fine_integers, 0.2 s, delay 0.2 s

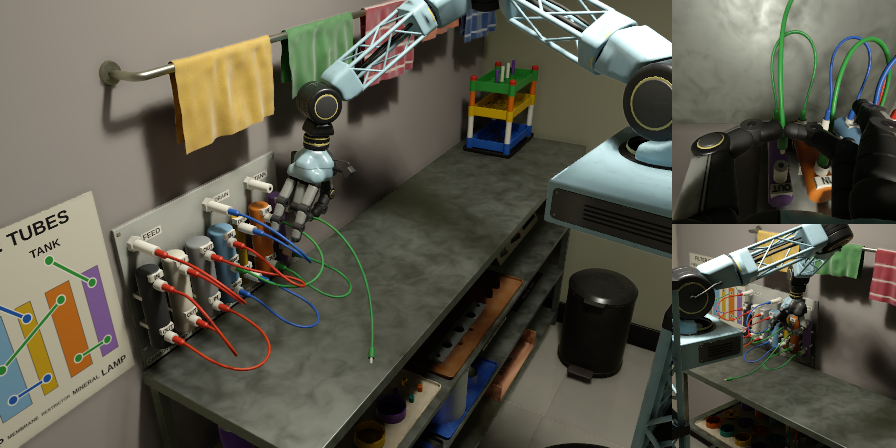R 719 276 209, 4 13 -99, -16 98 12, 0, tips 0 -14 158, 30 97 175, 0 9 160, -30 97 175. Base. Camera -221 1161 867, 62 -64 -46, -73 -68 -4
71856,27624,20880,-2392,30762,1924,9,0,-1395,15794,3034,9738,17513,0,944,16044,-3034,9734,17481,0,0,0

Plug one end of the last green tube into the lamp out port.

73450,27845,21684,-1724,30588,1958,0,0,-1042,15582,3034,9671,17529,0,335,15726,-3034,9704,17484,1,0,0
